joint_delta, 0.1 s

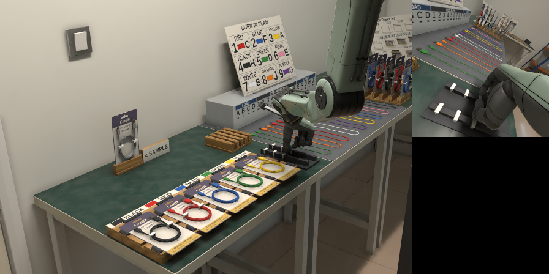R joints 46 6 73 -33 -56 76, 379 -423 3, 15 -3 -99, -27 -96 -1, 4, tips 22 37 129, 24 69 131, 8 52 88, -13 49 78. Torso joints 840. Base. Camera -150 1061 679, 48 -80 -37, -87 -50 -4

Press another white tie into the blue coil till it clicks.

R500500500500500500496t500506498i501494498m500499496r500500497 B500500500
